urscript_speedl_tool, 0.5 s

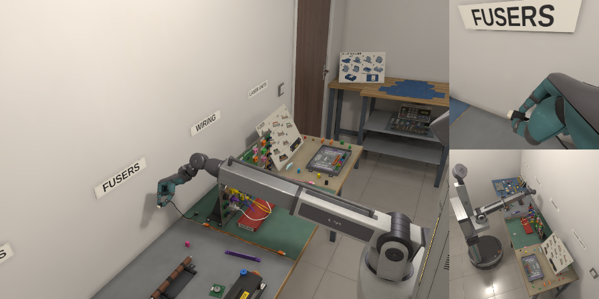R -311 844 1143, -31 77 -56, -88 0 47, 0, tips 17 34 122, 16 61 122, 7 33 70, -8 29 64, -17 31 57. Base. Camera 1964, -3 47 88, 100 6 0

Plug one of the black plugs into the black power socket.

speedl(in_tool([0.023, 0.008, -0.172, -0.11, 0.01, 0.14]), a=5)
rq_move(255)
set_thumb([-0.001, 0.000, 0.000])
set_index([0.000, -0.002, -0.002])
set_middle([0.000, 0.000, 0.003])
set_ring([0.000, 0.000, 0.000])
set_little([-0.001, 0.000, 0.002])
set_base([0.000, 0.000, 0.000])
